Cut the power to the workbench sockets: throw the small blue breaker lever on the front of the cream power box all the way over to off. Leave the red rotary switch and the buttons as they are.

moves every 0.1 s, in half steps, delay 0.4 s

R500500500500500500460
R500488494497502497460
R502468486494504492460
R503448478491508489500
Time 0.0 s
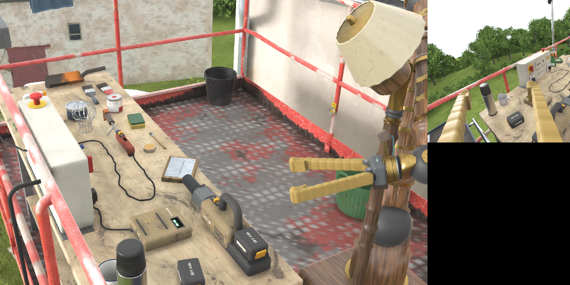C530 R552681531403522510513510599140

R501430471488510486460
R499418468484512485460
R497410468482514484460
R492408470480516483460
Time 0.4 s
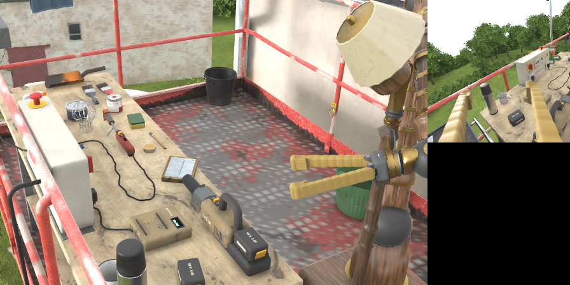C530 R553675528405528512517514598127

R486408477480518483460
R477410487479520487460
R470414495476520488460
R460420508476520490460
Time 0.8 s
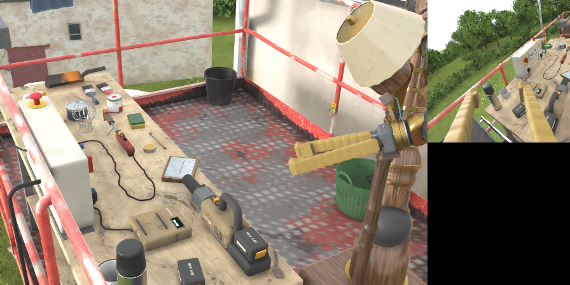C530 R552658522410541517527522594096

R449426522477520493460
R443438535476520495460
R442452545478520497460
R440464552482518498462
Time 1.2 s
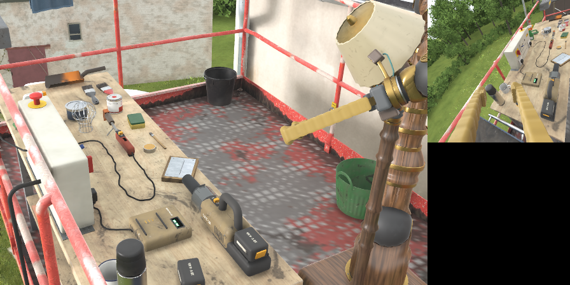C530 R547639520419555521544533584060

R439474556483516501500
R437482560485514502500
R439492563487514502500
R440498565486514504500
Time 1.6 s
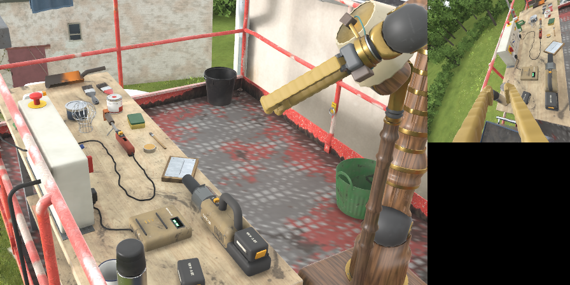C530 R535627528427564522558543569024

R441504570488512505500
R440508571488512505500
R440514571488512505500
R439520573490510505500
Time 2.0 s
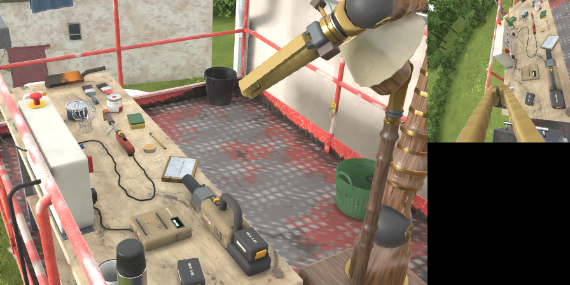C530 R521623541430568521565550557000

R441524576490510505500
R440528578492510506500
R440530580492510506500
R441536582492510506500
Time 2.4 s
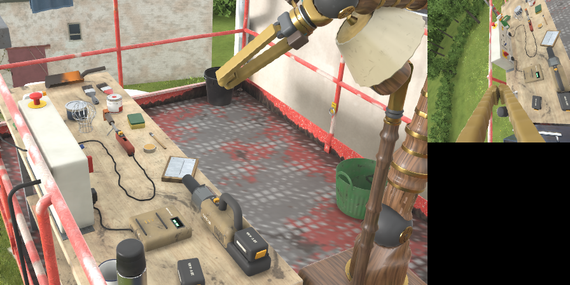C530 R508625556430569520569556546000

R441542582492510506500
R441544582492510506500
R443546583492508506500
R445550581492508506500
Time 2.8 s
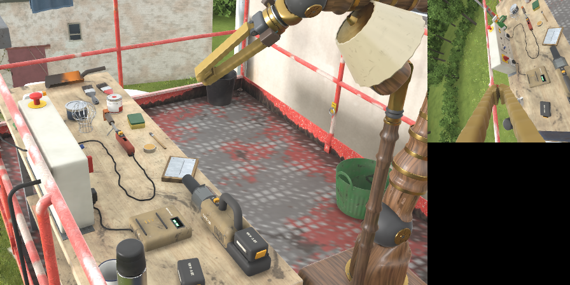C530 R495630573430569519570562536000

R445554581492508506500
R446556580492508504500
R448556580494506505500
R448560580494506505500
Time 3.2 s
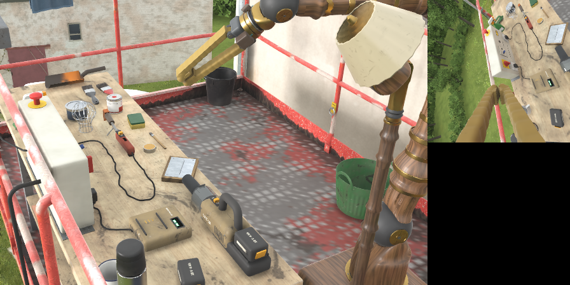C530 R480641592428568517569567526000

R450560579492506504500
R449560576492506504500
R449562576494504505500
R450564574495504503500
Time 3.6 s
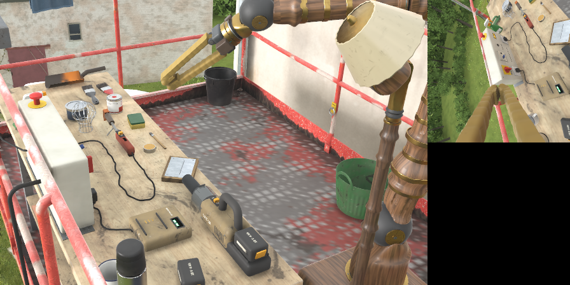C530 R468652610427566515568571519000

R450562574495504503500
R446562571495502503500
R446564571493502502500
R445564569493502502500
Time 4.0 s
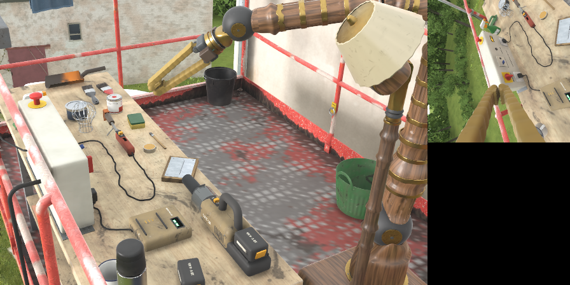C530 R458663624426566513567573513000

R444564566495502503500
R441566561495502503500
R439566561493500502500
R437568556494500500500
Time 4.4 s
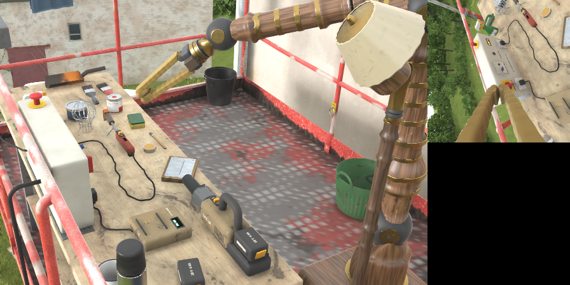C530 R446677640425565510566575508000

R434568551494500500500
R432570544494500500500
R429572539494500500500
R426570529496498501500
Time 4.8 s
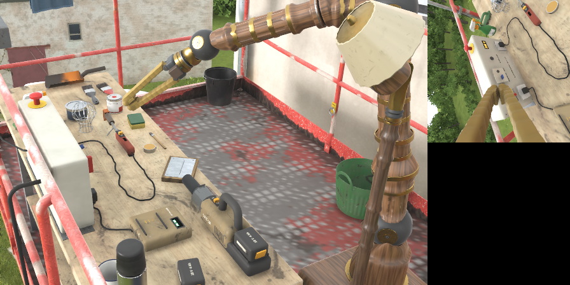C530 R433691653425565506566575504000

R426570523496498501500
R429564513494500500500
R435558507494500500500
R448546500
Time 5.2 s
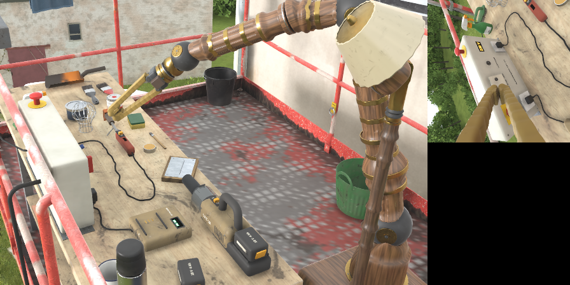C530 R418707662425566502566575501000

R463534499497500501500
R480516498
hold
hold
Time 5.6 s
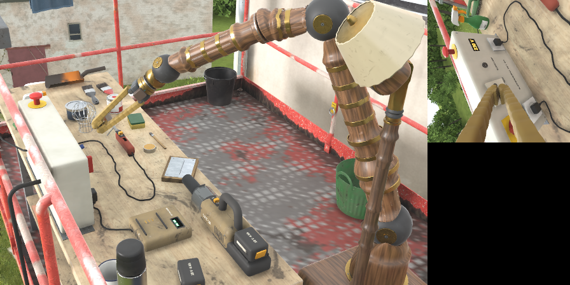C530 R403721665426567499567574498000

hold
hold
R488502490
R479504481
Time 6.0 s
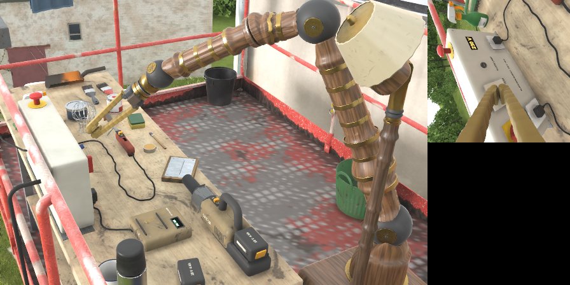C530 R399724665426567498567574498000

R473508473
R471508472
R476510478
R484510485
R492514493
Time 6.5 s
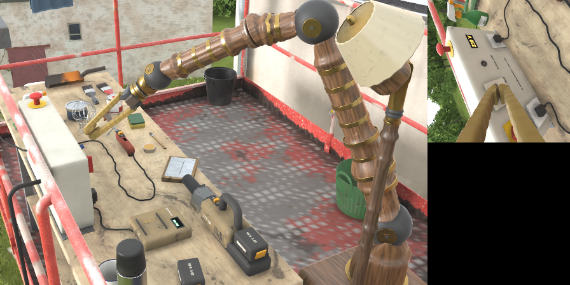C530 R397725662426567498567574498000

R498520499
R502522501
R500528500
R499532497
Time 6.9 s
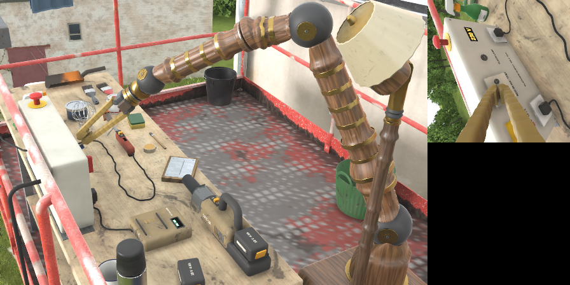C530 R392727657426567499567574498000

R497528497
R500514500
hold
hold
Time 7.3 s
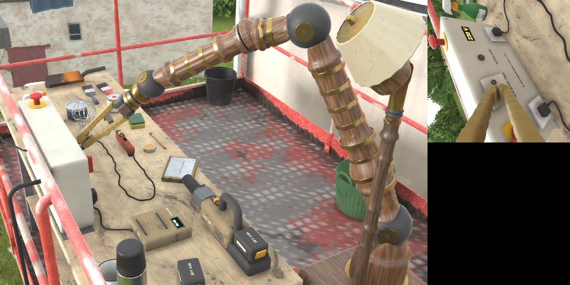C530 R392732657425567498567574498000

hold
R510496503501500498540
R520488504501500498540
R534474504500500500540
